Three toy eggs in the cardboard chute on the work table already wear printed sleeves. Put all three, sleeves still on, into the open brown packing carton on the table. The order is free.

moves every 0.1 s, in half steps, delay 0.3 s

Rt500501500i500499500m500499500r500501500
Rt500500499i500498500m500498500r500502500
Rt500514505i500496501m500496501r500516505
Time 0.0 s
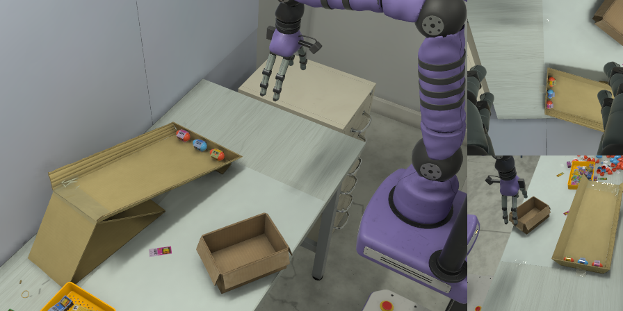C545 R533728544500600500447500415126t518426647i518573647m482573647r482427647e604656501

Rt500525507i500495501m500495501r500516505
Rt500525506i500495501m500495501r500516504
Rt500517503i500495501m500495501r500516503
Rt500511500i500495500m500495500r500516502
Rt500508499i500496500m500496500r500516501
Rt500506499i500496500m500496500r500512500
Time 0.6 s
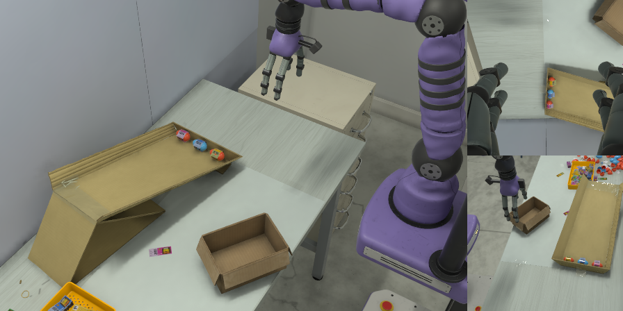C545 R533728544500600500447500415099t518452653i518567648m482567648r482444652e604656501

Rt500507498i500495500m500495500r500509499
Rt500508498i500495500m500495500r500507499
Rt500509498i500495500m500495500r500506499
Rt500509496i500495499m500495499r500505498
Rt500509496i500495499m500495499r500504498
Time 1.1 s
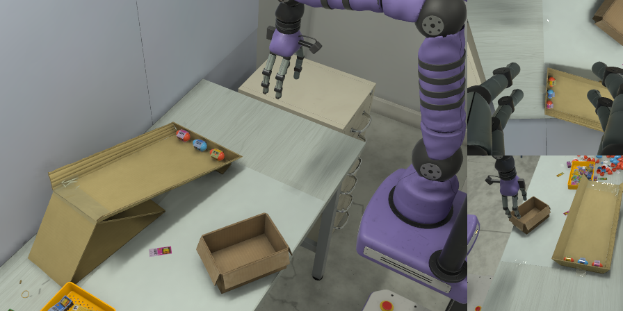C545 R533728544500600500447500415076t518467652i518559648m482559648r482466652e604656501

R489512504498508499500i500495499m500495499r500504498
R473532512497518497500i500495499m500495499r500505498
R454554519496532494500r500505498
R443572520494546493500r500505498
R441582520494556495500r500504498
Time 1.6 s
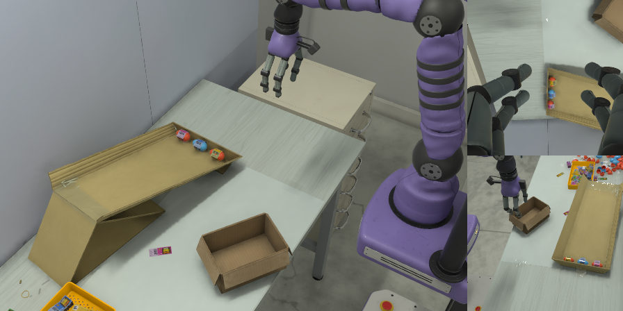C545 R531731545501600499441500419056t518478647i518551647m482551647r482473650e600657503

R444584519492560494500
R446582518489562495500
R449582517488564497500
R451582516490564498500
R451580516489562500500
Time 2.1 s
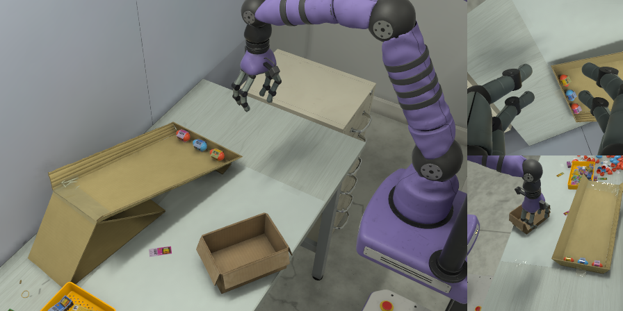C545 R517751550505599491411500454054t518478647i518549646m482549646r482479647e583665511

R451582517488562501500
R452586518489562504500
R454588519489562504500
R457590518489560504500
R460584517491550505500
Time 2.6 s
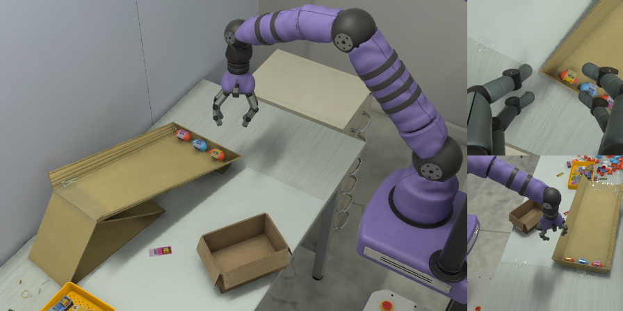C545 R503774554497598479401500512054t518479647i518549646m482549646r482479647e567678521

R466574513495540506500
R475560511498530505500
R485546509498518504500
R491526505498508504500
hold
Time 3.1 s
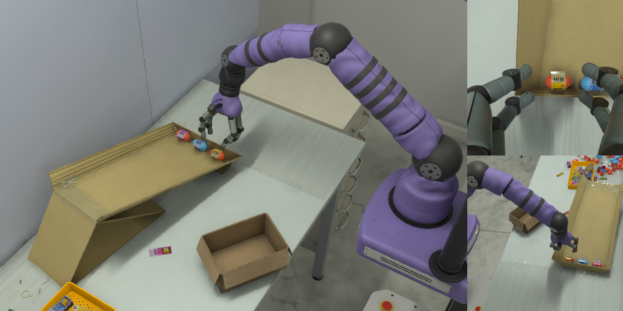C545 R492796558483595475418500557054t518479647i518549646m482549646r482479647e558692529

R500500500
hold
hold
R499510497
R497526497501496498500e486518498
R497538497501494498500e482524501
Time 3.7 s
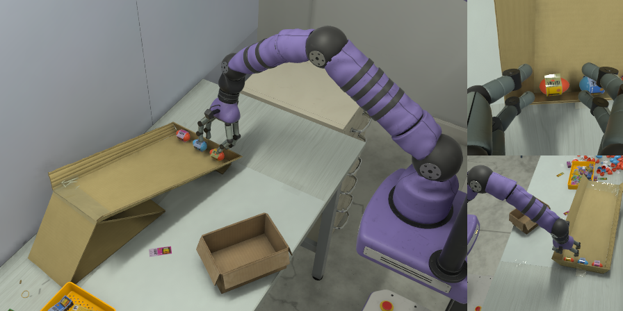C545 R490801559480595476421499561054t518479647i518549646m482549646r482479647e556696531

R498540499500496500500e488524508
R502536501500496500500e491522509
R500530500e492520507
R498524499e494514504
R499518502
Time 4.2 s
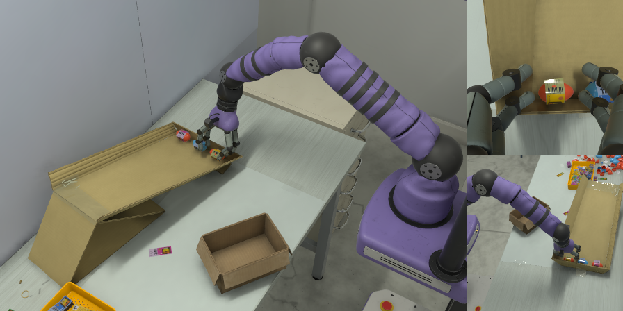C545 R489810559481595475419500559054t518479647i518549646m482549646r482479647e553700531

R499512502
R499504502
Rt500499500
hold
Rm500499500r500502500
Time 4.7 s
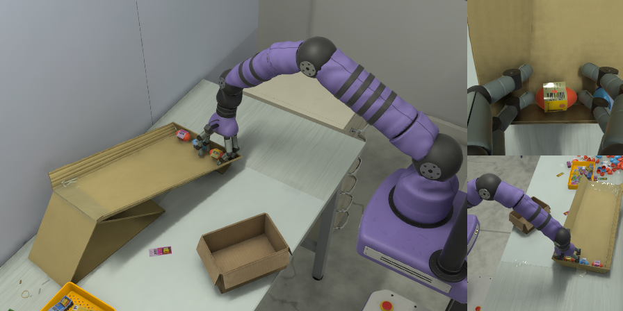C545 R489815559482595475419500558054t518479647i518549646m482549646r482479647e551704533

Rt500499500m500490500r500509500
hold
Rt500498500m500491500r500509499
Rt500499500m500486500r500511498
Rm500485499r500511497
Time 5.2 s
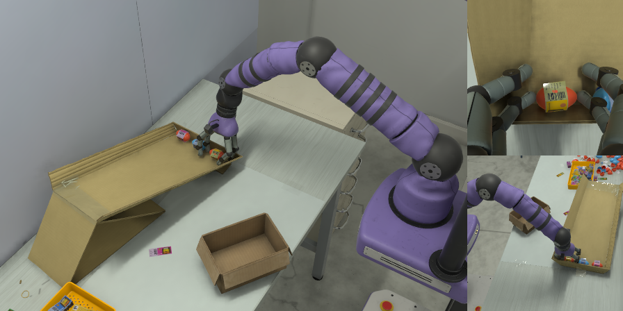C545 R489815559482595475419500558054t518479647i518549646m482546646r482482648e551704533

Rt500500501m500485499r500511497
Rt500501500m500485499
Rm500485499
hold
hold
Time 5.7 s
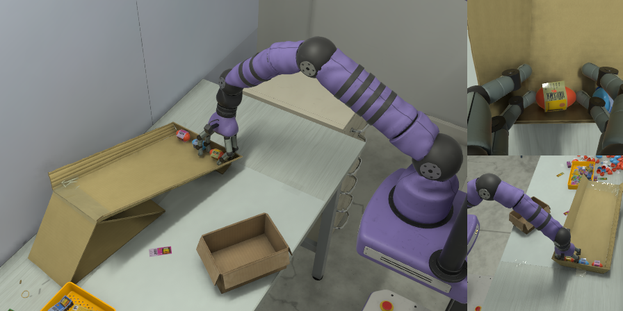C545 R489815559482595475419499558054t518479647i518549646m482545647r482482649e551704533

R500490500
R501480498
R501468498m500485499
R503462499
R503460497
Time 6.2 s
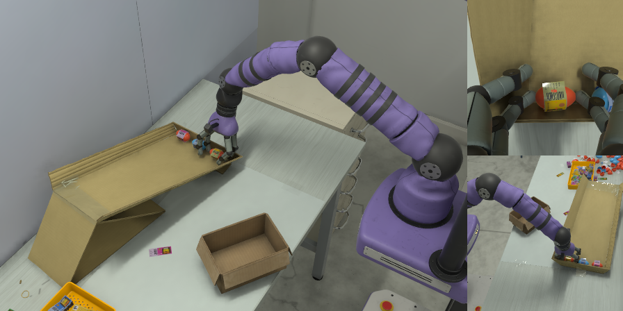C545 R489813559482595475419499558054t518479646i518549646m482544647r482481649e552703533

R503464497
R503478497
R502492501
hold
hold
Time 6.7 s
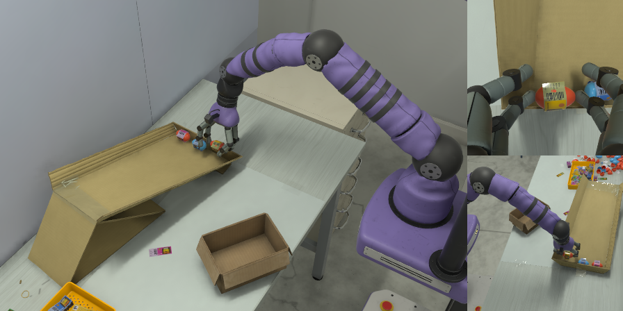C545 R489804559482595475419499558054t518479646i518549646m482544647r482481649e554698531

R502496496
R505482478500494500500
R510466458500486500500
R518456436500480500500
R521454419500474500500
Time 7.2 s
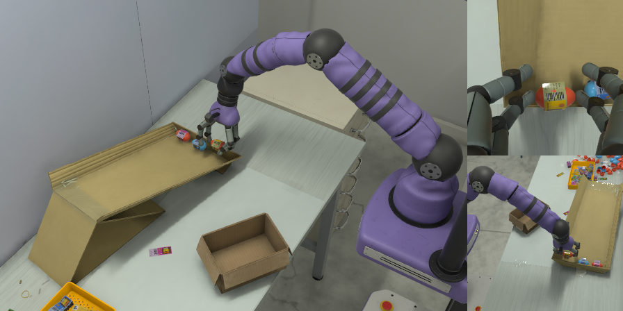C545 R490803558482595475418500558054t518479646i518549646m482544647r482481649e554697530

R525458410498468499500
R525466406499466497500
R526474407499464497500
R525478406499464497500
R526484408499464497500
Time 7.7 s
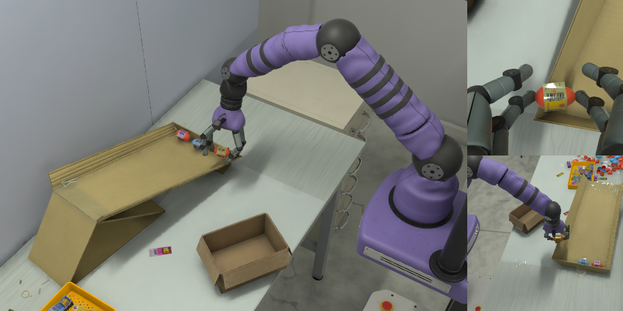C545 R496791535489595471406500534054t518479646i518549646m482544647r482481649e561683519

R524488408498464499500
R525492406498464499500
R525498406499464497500
R525504404501466498500e500492456
R524508403501468498500
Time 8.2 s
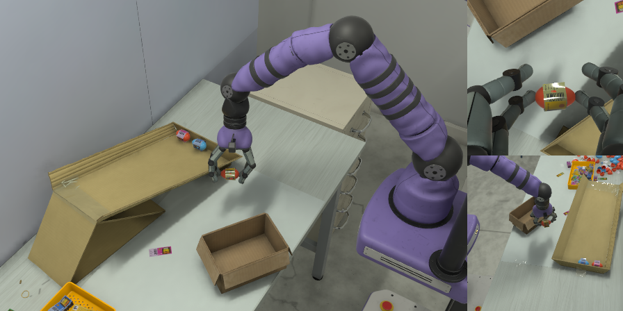C545 R503787509501595469400501500054t518479646i518549646m482544647r482481649e564676509

R521510413500472500500
R518514429498478499500
R514514445499486497500
R509512460501492498500
R505506478
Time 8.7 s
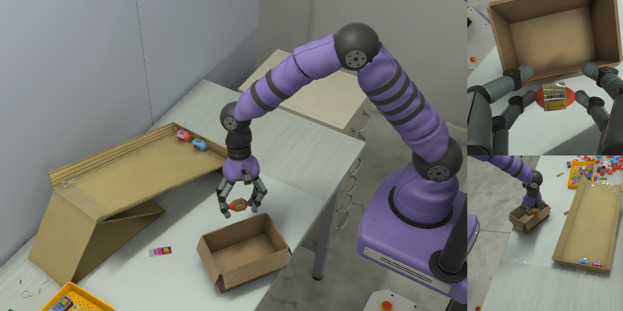C545 R509789487510595470404502474054t518479646i518549646m482544647r482481649e564674500

hold
hold
hold
R503522493511500505500
R507546485522498510500
R507556485530498511500
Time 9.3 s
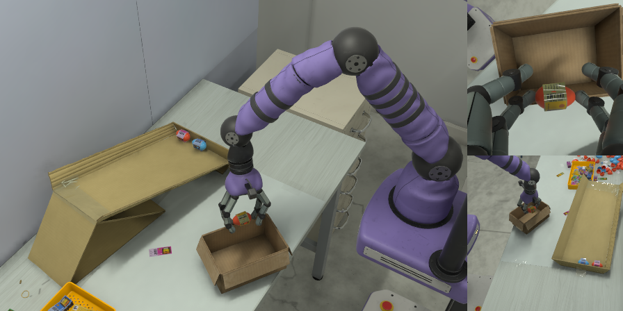C545 R510791480512595471405503469054t518479646i518549646m482544647r482481649e563675497

R505558494532498512500
R502560495525498509500
R502560496515500507500
R500554500507500503500
R500544500
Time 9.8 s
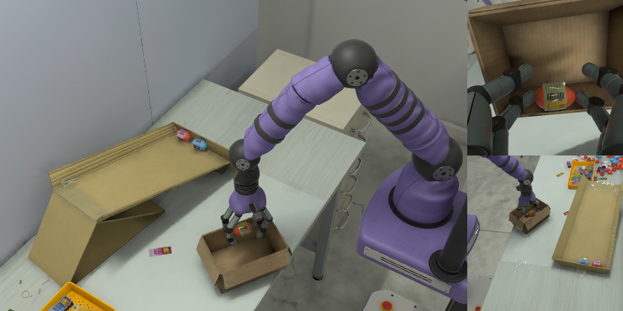C545 R511805478504600493405502467054t518479646i518549646m482544647r482481649e560678483

R500532500
R502522501
R500512500
hold
hold
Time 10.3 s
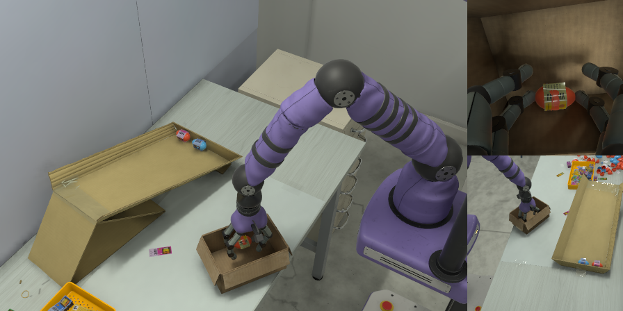C545 R511817478502600498405502467054t518479646i518549646m482544647r482481649e554684481

hold
hold
Rt500496500m500495500r500504499
Rm500499500r500501499
Rm500504500r500499499
Rm500507500r500497499
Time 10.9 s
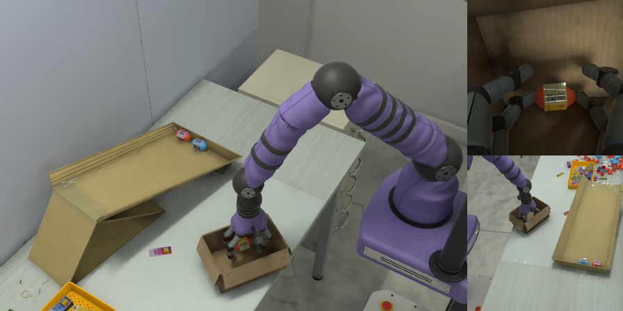C545 R511818478502600498405502467054t518479646i518549646m482544647r482481649e553685481

Rm500510500r500496500
Rm500505500
Rm500499500r500498499
hold
hold
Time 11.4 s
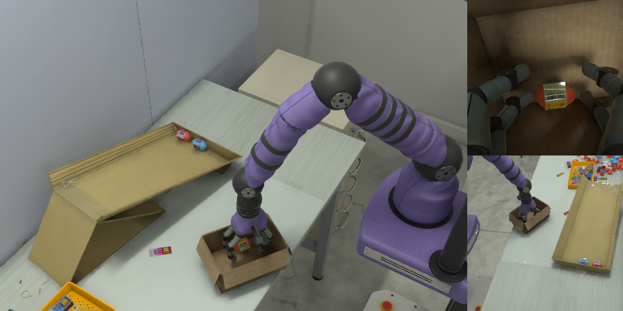C545 R511818478502600498405502467058t518475646i518549646m482553647r482477649e553685481

R500472500m500498500r500499499
R502442501
R500420504
R497410512500502500500
R487412534498510499500e543462517
R478424560495518498500e526476529
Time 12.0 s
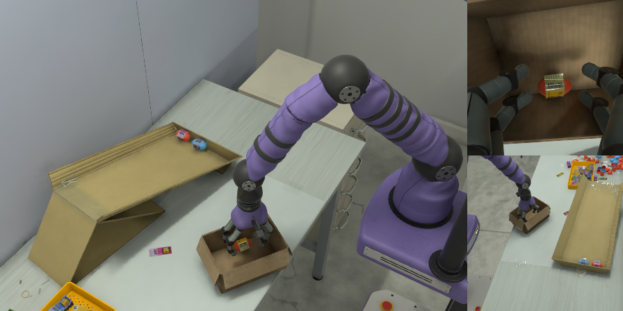C545 R511807478502600498405501467058t518475646i518549646m482549647r482476647e560678482

R469446580492524499500
R464464591492526499500
R462478595492528499500
R461488597491532500500
R460494598491534500500
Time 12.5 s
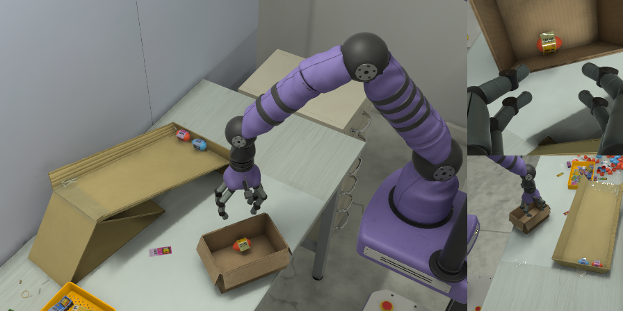C545 R505789495502600492401501484058t518475646i518549646m482549647r482475647e566672491

R462500599488534501500
R460504598490532502500
R460508598490532502500
R461514597491534505500
R463518597491534505500
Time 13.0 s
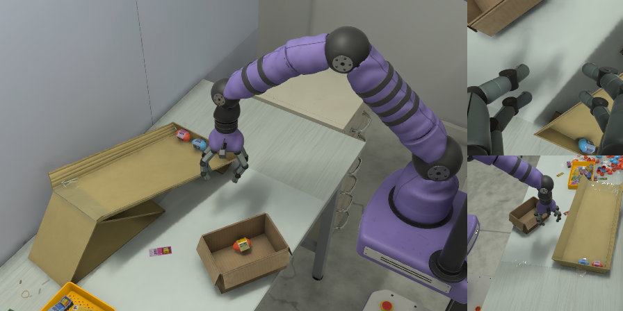C545 R494788522498598483401501515058t518475646i518549646m482549647r482475647e559680506

R464520596491532505500
R464524596491532505500
R465530594493530506500
R467534588495526506500
R470534576496520505500
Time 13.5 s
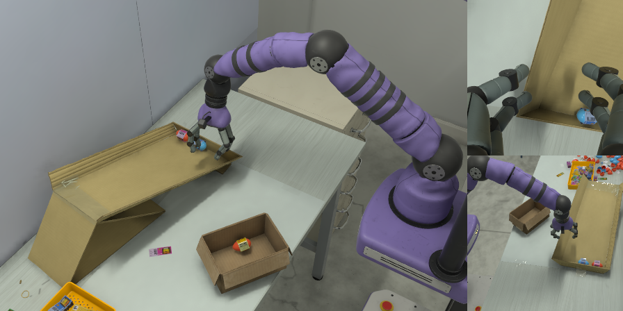C545 R484792546489597477409500542058t518475646i518549646m482549647r482475647e554691519

R476532564497516503500
R483528547498512504500
R490522533500508504500
R495512515
hold
